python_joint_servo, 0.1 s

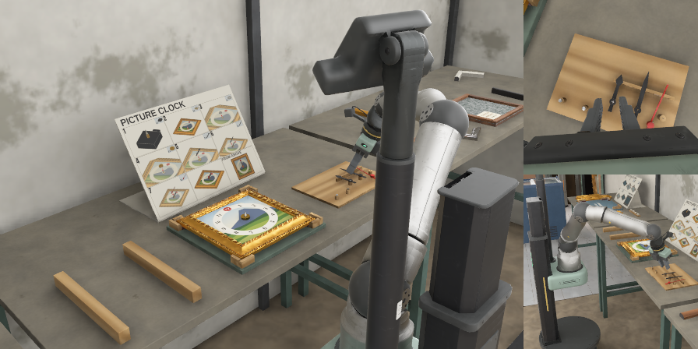R joints 86 45 50 77 -10 61 114, 455 -467 67, 39 16 -91, 37 -93 0, 26. Torso joints 338. Base. Camera -457 782 764, 65 -63 -42, -70 -71 -3
arm.servo_j([1.500, 0.782, 0.872, 1.345, -0.181, 1.072, 1.988])
arm.gripper.move(0.026)
torso.move(0.338)
base.move(0.000, 0.000, 0.000)

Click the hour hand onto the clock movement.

arm.servo_j([1.503, 0.784, 0.873, 1.356, -0.179, 1.054, 1.984])
arm.gripper.move(0.023)
